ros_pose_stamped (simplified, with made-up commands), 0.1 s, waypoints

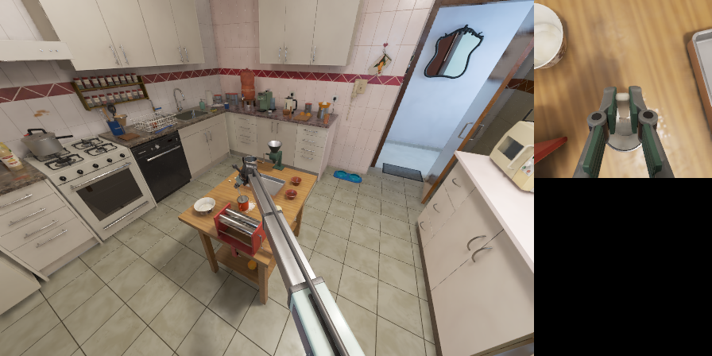R 770 845 178, 11 56 -82, 98 -20 0, 13. Base. Camera 32 212 913, 72 39 -58, 48 -88 0
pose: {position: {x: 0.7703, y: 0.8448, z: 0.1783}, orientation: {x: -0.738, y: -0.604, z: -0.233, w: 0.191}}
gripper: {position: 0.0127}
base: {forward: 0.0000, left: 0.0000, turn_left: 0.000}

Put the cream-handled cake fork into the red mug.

pose: {position: {x: 0.7687, y: 0.8365, z: 0.1327}, orientation: {x: -0.739, y: -0.603, z: -0.233, w: 0.190}}
gripper: {position: 0.0004}
base: {forward: 0.0005, left: 0.0000, turn_left: 0.000}
